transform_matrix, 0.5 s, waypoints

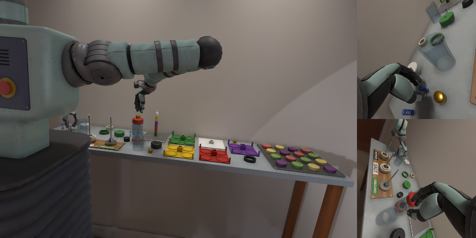R 369 -255 1046, 0 0 -100, 77 64 0, 16, tips 12 25 104, 20 54 105, 5 54 105. L 502 186 886, 0 0 -100, -87 50 0, 23, tips 13 -22 105, 20 -57 105, 6 -57 105. Base. Camera -522 -515 1244, 97 9 -24, 11 -99 8
right matrix: -0.641 0.767 -0.004 0.369 0.767 0.641 0.002 -0.255 0.004 -0.001 -1.000 1.046; gripper: 0.016; thumb: 0.012 0.025 0.104; index: 0.020 0.054 0.105; middle: 0.005 0.054 0.105
left matrix: -0.497 -0.868 -0.004 0.502 -0.868 0.497 -0.002 0.186 0.003 0.003 -1.000 0.886; gripper: 0.023; thumb: 0.013 -0.022 0.105; index: 0.020 -0.057 0.105; middle: 0.006 -0.057 0.105
base: 0.000 0.000 0.000

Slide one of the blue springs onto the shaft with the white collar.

right matrix: -0.641 0.768 -0.004 0.369 0.768 0.641 0.002 -0.255 0.004 -0.002 -1.000 1.046; thumb: 0.013 0.026 0.104; index: 0.020 0.053 0.105; middle: 0.005 0.055 0.105
left matrix: -0.496 -0.868 -0.002 0.501 -0.868 0.496 -0.001 0.186 0.002 0.001 -1.000 0.880; gripper: 0.012; thumb: 0.013 -0.028 0.105; index: 0.020 -0.052 0.105; middle: 0.005 -0.052 0.105
